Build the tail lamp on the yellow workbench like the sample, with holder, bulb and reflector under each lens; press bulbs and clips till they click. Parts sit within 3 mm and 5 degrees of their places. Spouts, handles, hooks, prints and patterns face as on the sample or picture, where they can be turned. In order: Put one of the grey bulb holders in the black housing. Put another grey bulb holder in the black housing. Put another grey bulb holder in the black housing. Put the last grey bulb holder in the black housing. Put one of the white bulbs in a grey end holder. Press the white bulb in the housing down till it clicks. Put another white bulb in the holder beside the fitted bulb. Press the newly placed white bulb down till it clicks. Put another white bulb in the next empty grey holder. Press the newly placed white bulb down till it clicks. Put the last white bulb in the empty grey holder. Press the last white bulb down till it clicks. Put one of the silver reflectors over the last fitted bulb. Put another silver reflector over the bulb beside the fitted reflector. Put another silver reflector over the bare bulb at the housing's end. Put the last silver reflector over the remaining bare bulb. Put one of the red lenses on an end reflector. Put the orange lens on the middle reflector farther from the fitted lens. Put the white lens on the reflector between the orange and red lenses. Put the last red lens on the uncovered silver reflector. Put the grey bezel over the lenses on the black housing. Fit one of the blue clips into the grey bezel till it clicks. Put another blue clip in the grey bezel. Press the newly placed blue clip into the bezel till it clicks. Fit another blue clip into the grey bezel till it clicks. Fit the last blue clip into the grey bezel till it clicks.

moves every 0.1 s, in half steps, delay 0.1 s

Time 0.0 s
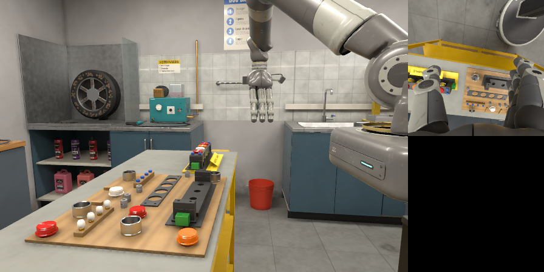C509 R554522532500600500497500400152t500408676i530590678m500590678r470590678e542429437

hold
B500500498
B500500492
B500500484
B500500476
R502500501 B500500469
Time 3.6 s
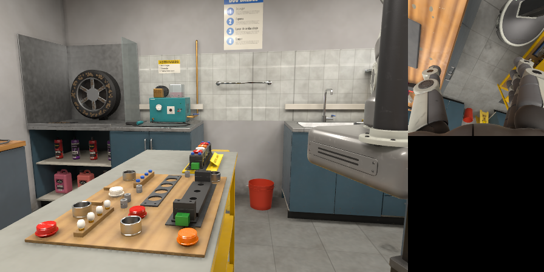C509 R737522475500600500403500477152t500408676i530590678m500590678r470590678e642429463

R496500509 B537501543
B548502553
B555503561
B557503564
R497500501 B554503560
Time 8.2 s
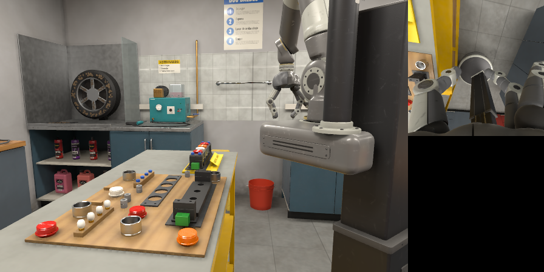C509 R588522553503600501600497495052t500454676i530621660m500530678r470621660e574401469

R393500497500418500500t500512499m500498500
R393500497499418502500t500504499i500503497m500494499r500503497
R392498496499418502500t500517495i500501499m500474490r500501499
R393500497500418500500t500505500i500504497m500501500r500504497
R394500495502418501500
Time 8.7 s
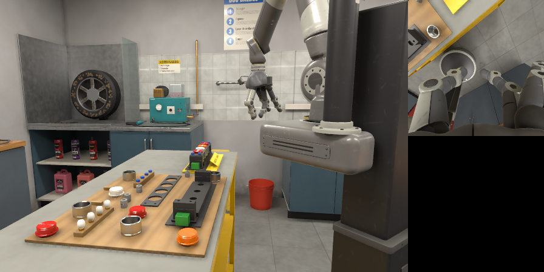C509 R558522551503600502573497568027t500468675i530620661m500519676r470620661e570401467

R394502495501420503500t500498502
R393512497499418502500m500506502
R394532499500418500500
R395558497502418501500
R393580497502418501500
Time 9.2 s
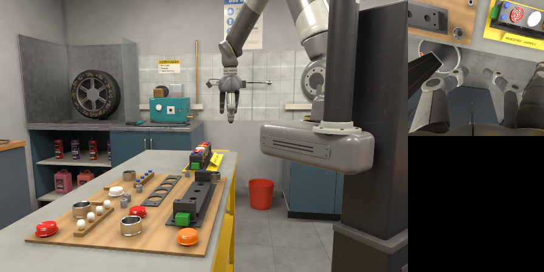C509 R525527550501600503493497600031t500471676i530625657m500526678r470625657e562404472

R393594497501418503500
R393600497501418503500
R400596497501422503500e454560569
R408588499501428503500
R426572498501442503500
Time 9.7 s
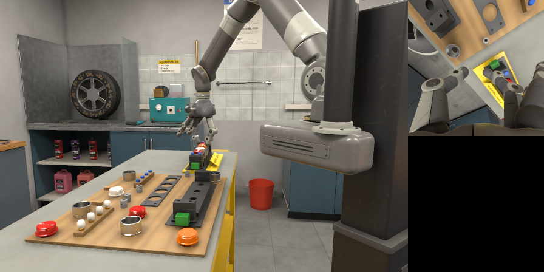C509 R496552549498600502425497566031t500472676i530625657m500526678r470625657e548417489

R447552500501460503500
R471530500501478503500
R491512500502490501500
R499502502
hold
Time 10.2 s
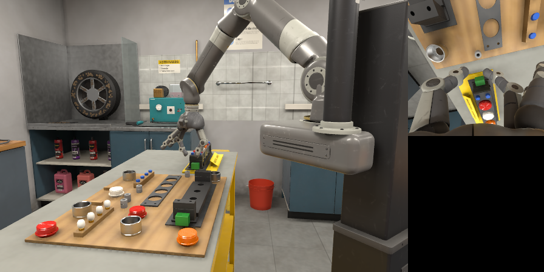C509 R485562549497600502409496542031t500472676i530625657m500526678r470625657e541427497

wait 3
R500500500
hold
hold
R497498496
R494498495
R487506490499498502500
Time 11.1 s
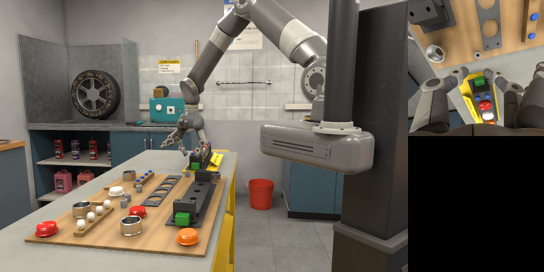C509 R485562549497600502410496543031t500472676i530625657m500526678r470625657e541427497

R484518488
R485538489
R487556490500498500500
R494562495
R498560499
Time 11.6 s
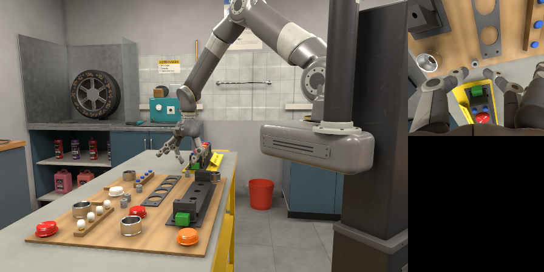C509 R481570546496600501409496541031t500472676i530625657m500526678r470625657e537432499

R500544500
R501528498
R500512500
hold
hold
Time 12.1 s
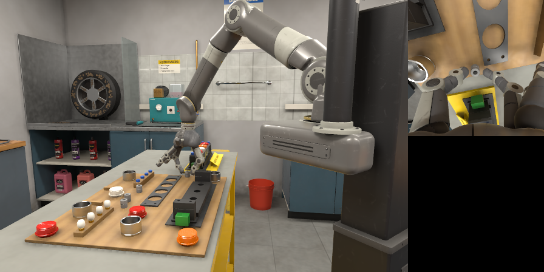C509 R481581546496600501409496541031t500472676i530625657m500526678r470625657e534438502

Rt500504500m500496500
R500500500t500505500m500495500
R500502500m500495500
Rt500505500m500495500
Rt500504500m500495500
Rt500504500m500495500
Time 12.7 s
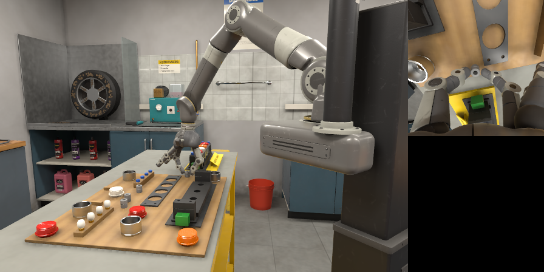C509 R481581546496600501409496541021t500476676i530625657m500521678r470625657e534438502

Rt500501500m500499500
Rt500507497i500497503m500488495r500497503
Rt500515494i500493506m500476489r500493506
Rt500520491i500493506m500469484r500493506
Ri500492506r500492506
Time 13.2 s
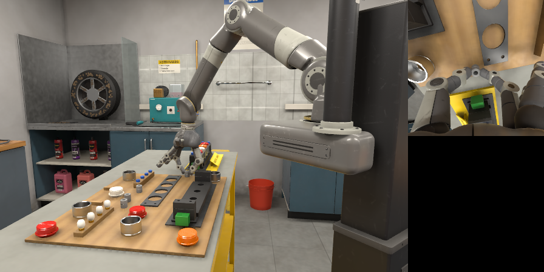C509 R481581546496600501409496541014t500479675i530620661m500517677r470621661e534438502

Rt500520492i500492506m500470486r500492506
Ri500492506r500492506
Ri500492505r500492505
Rt500519492i500492505m500470485r500492505
R500496500i500492505r500492505
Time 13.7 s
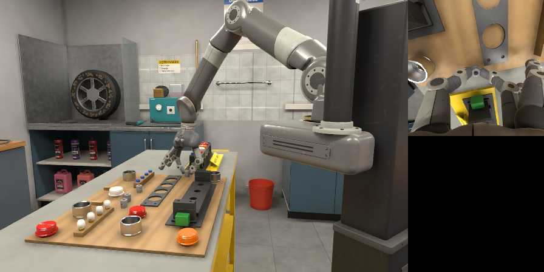C509 R481581546496600501409496541014t500480675i530608669m500517678r470608669e534438502

R501484498i500492504r500492505
R503466493
R513438468500496500500
R522418439500490500500i500495502r500499500
R530424408500484500500
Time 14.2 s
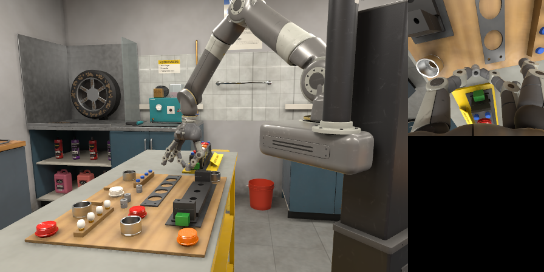C509 R483571541496600502408495539014t500480675i530599674m500517678r470600675e537432498

R535444386500480500500
R541470380498480499500i500498501r500497501
R540490382498480499500
R534508399498484499500
R527522418499486497500r500497501
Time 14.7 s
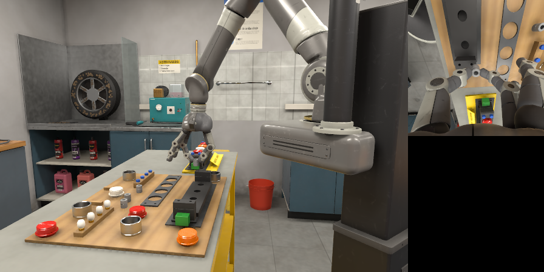C509 R493561511494600501403494522014t500480675i530595676m500517678r470597675e547413481

R518538447499490497500
R508546473498496499500
R502542490
R501530498
R500516500
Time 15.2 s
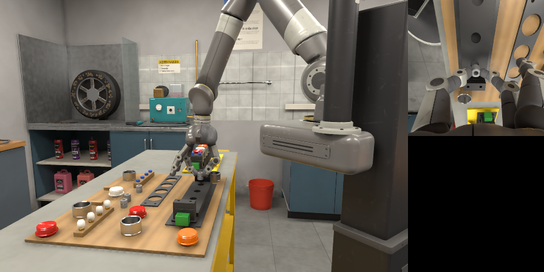C509 R496571500495600500401495517014t500480675i530595676m500517678r470594676e543414479

R500506500
hold
hold
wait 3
R500504500
R501506498
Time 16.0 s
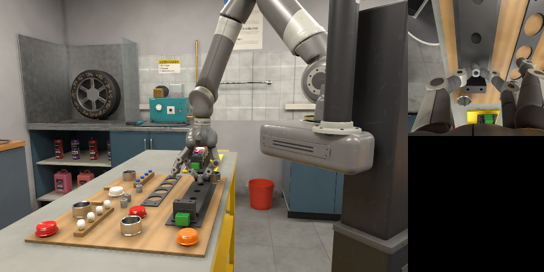C509 R496572500495600500402495517014t500480675i530595676m500517678r470594676e541416480

R500510500
R502512501
R502512501
R500512500
R500510500
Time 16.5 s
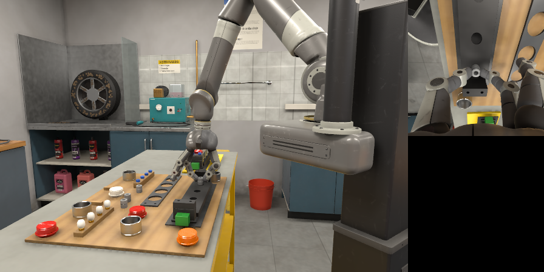C509 R496575500495600500401495517014t500480675i530595676m500517678r470594676e539417482

R500508500
R500506500
hold
hold
R500502500t500510497m500484494
R500500500t500499500m500499500
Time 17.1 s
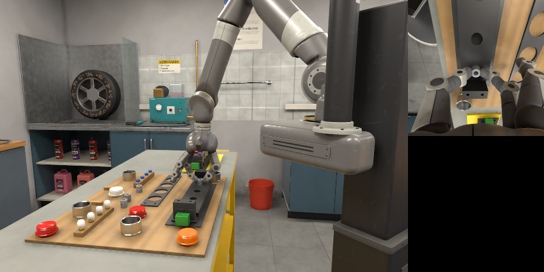C509 R496576500495600500401495517014t500480675i530595676m500517677r470594676e538418482

Rt500498500m500501500
Rt500497500m500502500
Rt500497500m500503500
Rt500495500i500509496m500506500r500509496
R502496501t500495500i500517491m500506500r500519490
R500484500i500517490r500520489
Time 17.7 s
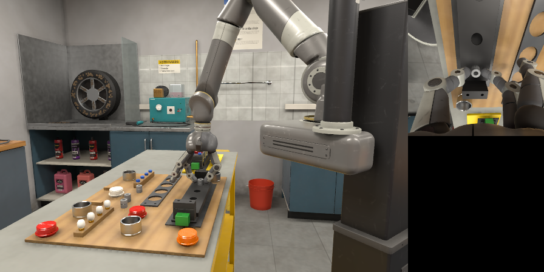C509 R496576500495600500401495517025t500475675i530599674m500523678r470599674e538418482

R500468500i500516489r500516489
R500444500i500515489r500511491
R500426500r500505496
R494434499i500507494r500505496
R481458498
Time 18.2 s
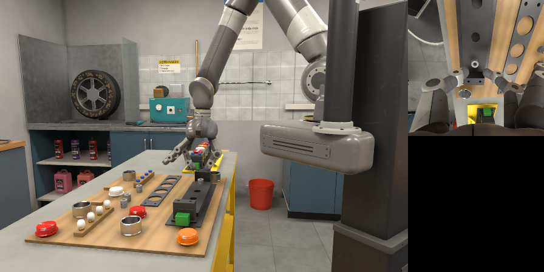C509 R496565500495600501402495517031t500472675i530622659m500526678r470616664e546411477

R445480501r500505496
R408494499r500505496
R387504496500498500500
R378510496
R377526498
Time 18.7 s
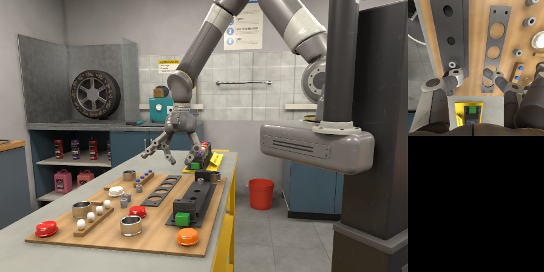C509 R478559500495600500401495516031t500472675i530624657m500526678r470623658e540414476

R377544498
R386554498
R401556496
R428544497
R453528500
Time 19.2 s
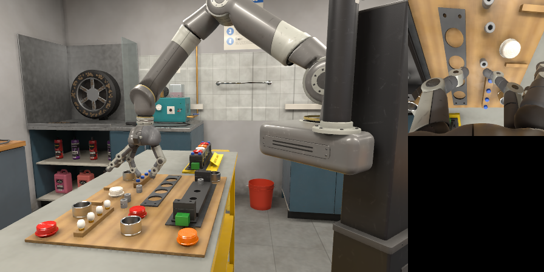C509 R444572499496600500401496516031t500472675i530624657m500526678r470625657e518433479

R477514502
R493506501
hold
R502500501500500500500
hold
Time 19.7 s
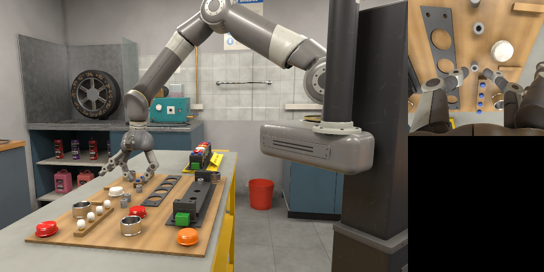C509 R439575499495600501401495516031t500472675i530624657m500526678r470625657e513439479

R500500500
hold
hold
R502508501
R504516502
R502522501
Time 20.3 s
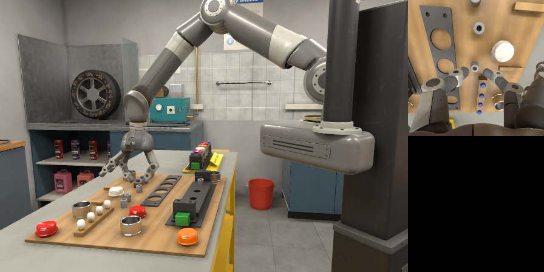C509 R439575499495600501401495516031t500472675i530624657m500526678r470625657e513439479

R500524500t500503500m500496500
R500520500t500504500m500495500
R500512500
Rt500504500m500495500
Rt500504500m500495500
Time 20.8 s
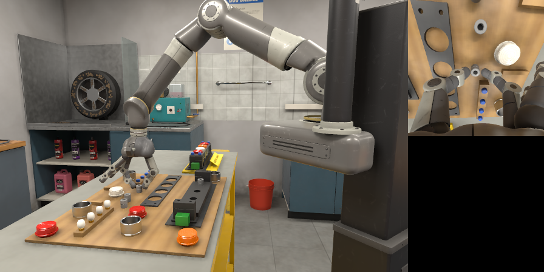C509 R440581499496600500401496516024t500475675i530624657m500522678r470625657e511443480

Rm500495500
Rm500495498
R502498501t500509496i500495504m500484493r500496504
R503484499t500517493i500493506m500473487r500493506
R508466497t500520492i500492506m500471486r500493506
R536450490i500492506m500471486r500492506
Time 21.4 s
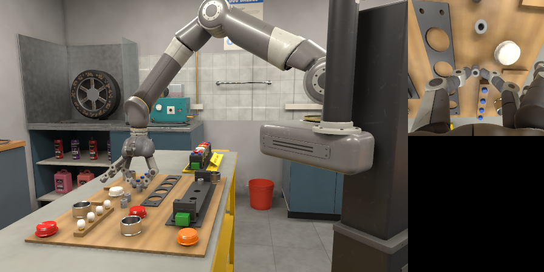C509 R440580499496600501401496516017t500477675i530622659m500517677r470623659e512441480

R568446481i500492506r500492506
R599462471t500519492i500492505r500492506
R620484465i500492505r500492505
R625496464i500492505r500492505
R623500463i500492505r500494504
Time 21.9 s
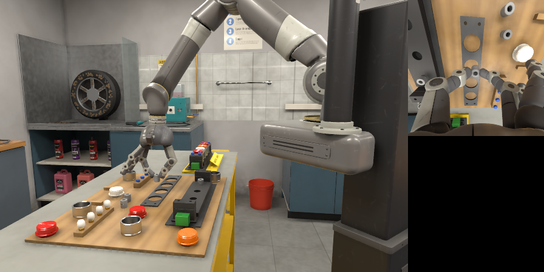C509 R461569493495600501401495516015t500479675i530609668m500517677r470610669e525424476

R617502466i500492504r500493504
R605504469i500492504r500495503
R579510477i500493504m500472487r500498501
R551516484r500498501
R524514491
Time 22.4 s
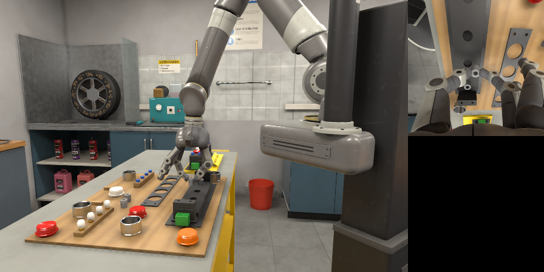C509 R489570485495600501401494516015t500479675i530598674m500517677r470601674e538413471

R508508497
hold
hold
hold
hold
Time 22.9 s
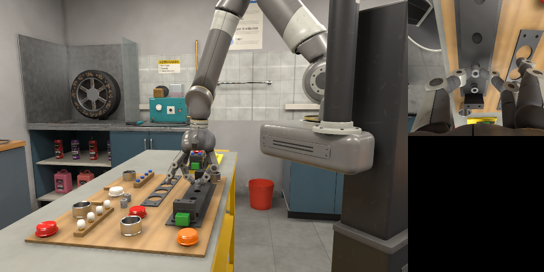C509 R494572483495600501401495516014t500479675i530595677m500516677r470600674e537413471

hold
R499504497501500498500
R497508496499500497500
R497510496
R500512500
R502512501
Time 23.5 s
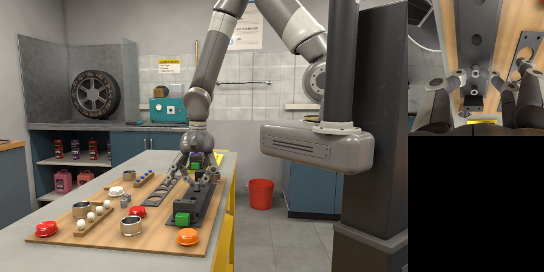C509 R493573482497600500401497516014t500479675i530595677m500516677r470600675e536415471

R500512500
R500512500
R500510500
hold
hold
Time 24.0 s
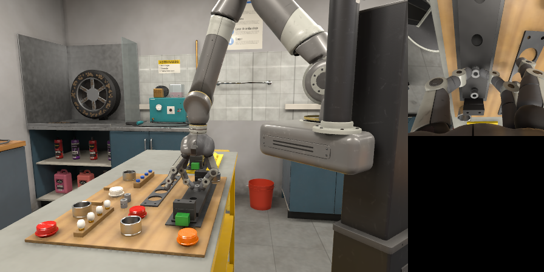C509 R493576482497600500401497516014t500479675i530595677m500517677r470600675e533416472

R500502500t500514494m500479491r500499500
R500500500t500505499m500492498
Rt500499500m500501500r500501500
Rt500498500m500502500r500501500
Rt500497500m500503500
Rt500496500m500503500
R499498502t500496500
R500486500t500498500i500509496m500504500r500507496
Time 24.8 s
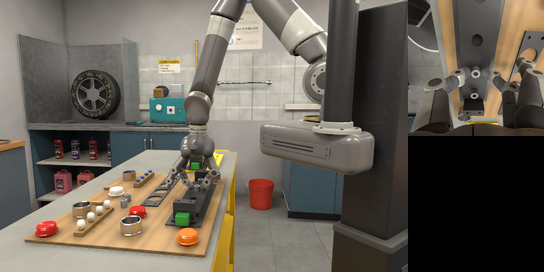C509 R493576482497600500401497516021t500476675i530595677m500520678r470600675e533416472

R500468500t500499500i500517491m500504500r500513492
R500444500t500499500i500521487r500518488
R500426500t500499501i500517488r500516488
R494436499t500498501i500513489m500501501r500509493
R481458498i500509493r500505496
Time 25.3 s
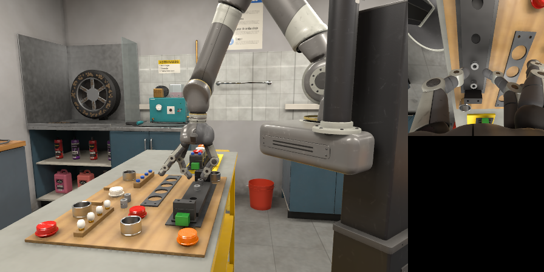C509 R493565482496600500401496516028t500473675i530615665m500525678r470617663e543410468

R444480496i500506495m500501500r500505496
R407494492r500505496
R386502489r500503497
R377506489
R375522488501500503500
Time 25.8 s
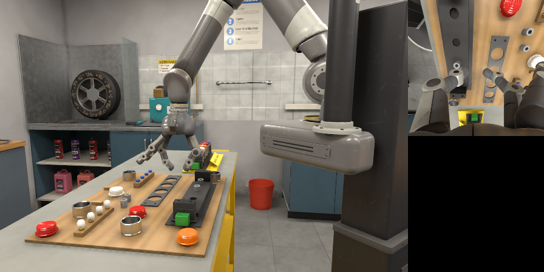C509 R475559481497600500401497516031t500472676i530624657m500526678r470623659e537412467

R375542488r500501499
R384554488
R396558491
R424546493
R451532497
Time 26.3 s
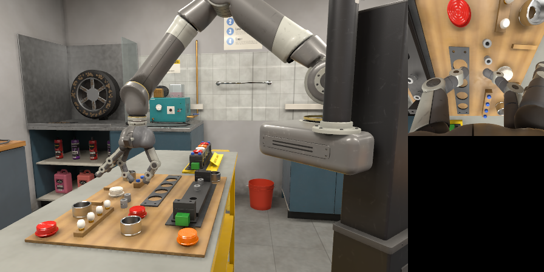C509 R442570478497600500401497516031t500472676i530624657m500526678r470624657e514431469

R474516499
R491506500
hold
R502500501
hold
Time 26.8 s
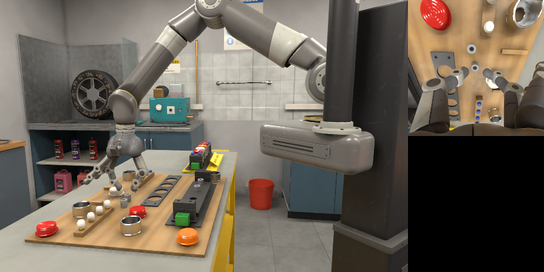C509 R435575477496600500401496516031t500472676i530624657m500526678r470624657e509438468

hold
R500500500
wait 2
R502508501
R502518501
R502524501
R500522500t500504500m500496500
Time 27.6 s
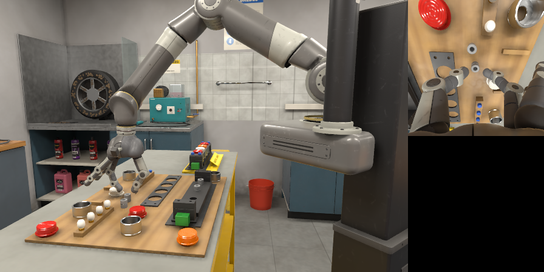C509 R435577477496600500401496516031t500472676i530624657m500526678r470624657e508439469

R500518500t500505500
R500512500t500505500m500496500
Rt500505500m500496500
Rt500505500m500496500
Rt500505500m500496500
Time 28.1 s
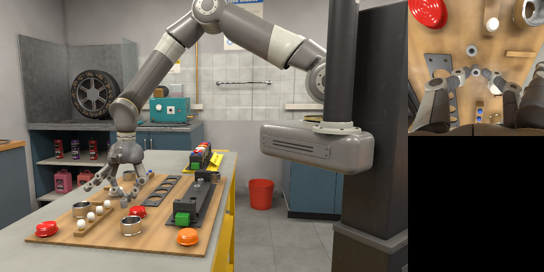C509 R435581477496600500401496516023t500476676i530624657m500522678r470624657e507441469

Rt500501500m500499500
R500498500t500507497i500497502m500488496r500497503
R503484499t500515494i500493506m500477490r500493506
R510466498t500520491i500493506m500469485
R539450492i500492506m500471486r500492506
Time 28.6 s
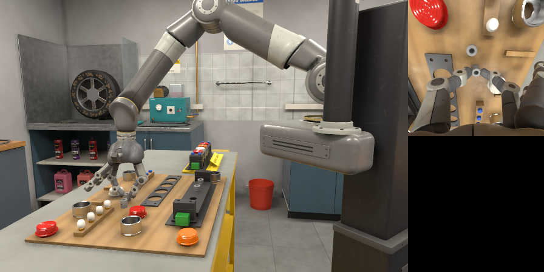C509 R435580477496600501401496516015t500480676i530621660m500519678r470622659e507440469

R571446485500502500500t500520491i500492506m500470486r500492506
R602462479i500492506r500492506
R621484477i500492505r500492505
R628498476i500492505r500492505
R629500474i500492505r500492505
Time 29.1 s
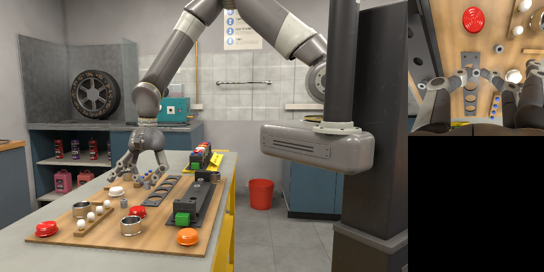C509 R456569473495600501402495517014t500481675i530610669m500518677r470610668e521423466

R622500475i500492504r500492505
R609504478
R580512484
R552518489i500495502
R525514494
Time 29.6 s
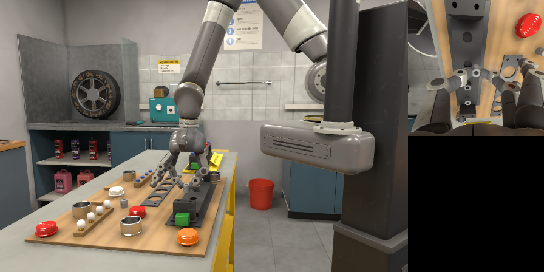C509 R486570467495600501402495517014t500481675i530599674m500518677r470600674e534412461

R510508498
hold
hold
hold
hold
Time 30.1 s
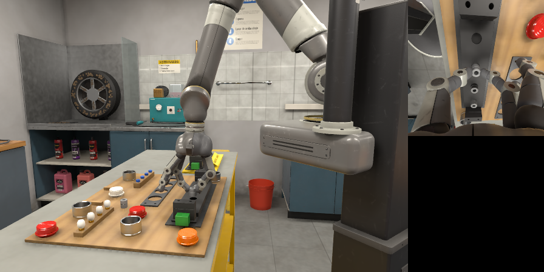C509 R491572466496600501401496517014t500481675i530595676m500518677r470600675e533413461

hold
R502502501501500503500
R502506501502500505500
R502508501503500504500
R502510501
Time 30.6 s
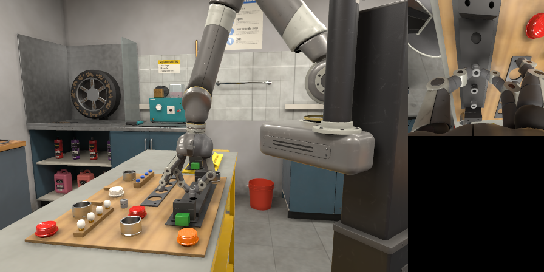C509 R491573466494600502402493517014t500481675i530595676m500518677r470600675e533413461

R500512500
R500512500
R500510500
R500508500
R500506500
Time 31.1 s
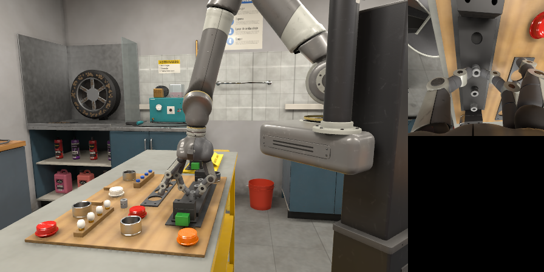C509 R491576466494600502402493517014t500481675i530595676m500518677r470600675e530414460

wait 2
R500500500t500510496m500484494
Rt500499500m500499500
R500500500t500498500m500501500
Rt500498500m500502500
Rt500497500m500503500
Rt500494500i500508496m500505500r500507496
R500498500t500494500i500517491m500505500r500514491
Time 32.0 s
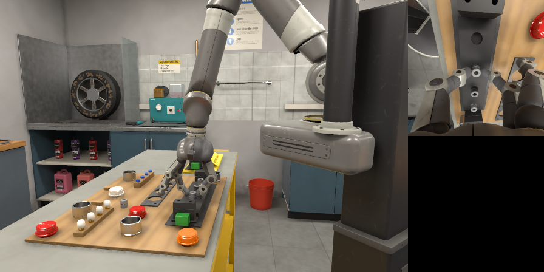C509 R491576466494600502402493517020t500478675i530595676m500521678r470600675e530414460

R500484500i500517491r500519487
R502468501i500516490r500517488
R502444501i500514489r500512491
R500428500i500511491r500507494
R494436499
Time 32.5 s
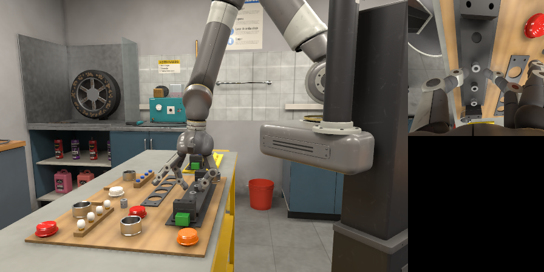C509 R491569466493600502402493517030t500472675i530617664m500526678r470621660e537410459

R480456500i500504497
R445478499r500503497
R413494497r500504496
R391504498499498497500
R382510498
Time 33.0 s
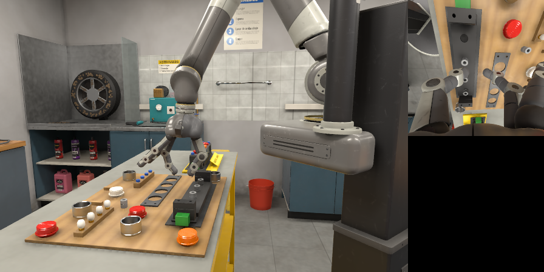C509 R480558465494600502402493517031t500472675i530625657m500526678r470622660e540408458

R377526498498500499500
R380544497
R388556499
R402556498499500502500
R428542497
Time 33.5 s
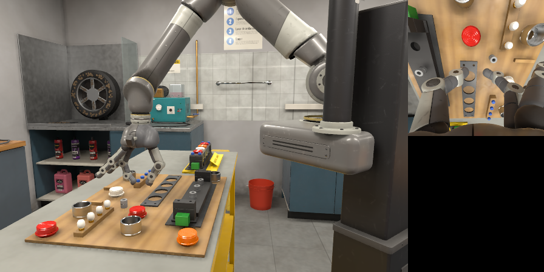C509 R447567465496600501401496516031t500472675i530625657m500526678r470622660e517426462

R456528499
R478514499
R493504501
R499500502
hold
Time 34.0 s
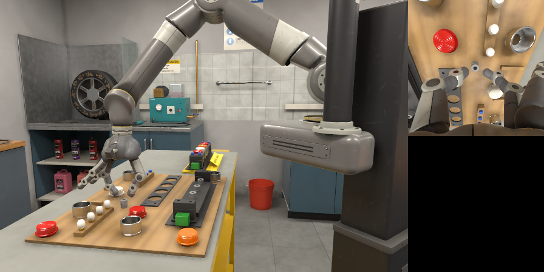C509 R435574464496600500401496516031t500472675i530625657m500526678r470622660e508435462

hold
hold
hold
R500508500
R502518501
R501524503501500498500
